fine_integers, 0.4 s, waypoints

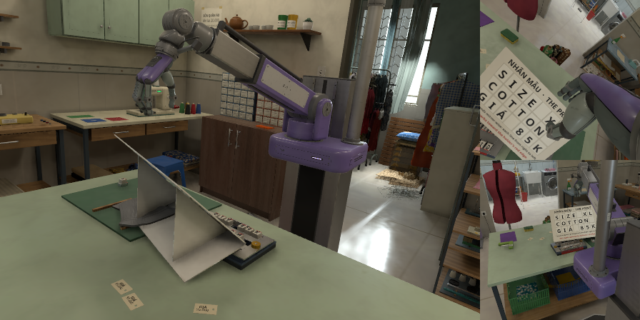R 695 -137 396, -23 2 -97, 97 -11 -23, 59, tips 15 10 121, 21 85 123, 4 85 123, -12 85 119, -28 86 105. Base. Camera 1302 559 518, -79 -55 -27, -59 81 8
69489,-13708,39554,-22139,-19687,2420,5949,1458,1038,12146,2098,8482,12283,351,8491,12263,-1245,8534,11915,-2782,8634,10517,0,0,0

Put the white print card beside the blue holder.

60998,-14357,40416,-23250,-20669,519,5991,1461,1013,12144,2092,8536,12280,355,8510,12266,-1242,8553,11915,-2759,8594,10558,14,6,0
